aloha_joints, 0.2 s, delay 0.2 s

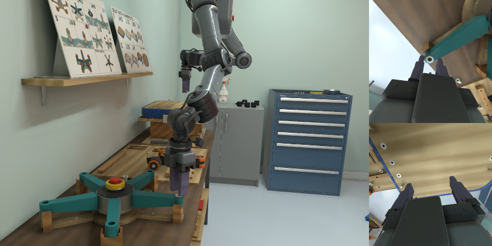R joints -43 16 -2 141 58 -102 -45, 170 -330 312, 0 0 -100, 0 -100 0, 94. L joints -18 22 73 53 -50 -58 17, 38 689 102, 1 1 -100, 70 -71 0, 32. Torso joints 661. Base. Camera -98 1544 474, 14 -97 -19, -99 -15 3
[-0.319, 0.383, 1.271, 0.924, -0.873, -1.010, 0.303, 0.35, -0.758, 0.279, -0.039, 2.462, 1.021, -1.776, -0.788, 1.00, 0.661, 0.000, 0.000, 0.000]

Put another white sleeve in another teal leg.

[-0.396, 0.251, 1.191, 1.205, -1.029, -1.004, 0.243, 0.40, -0.758, 0.279, -0.038, 2.462, 1.021, -1.776, -0.789, 1.00, 0.661, 0.000, 0.000, 0.000]
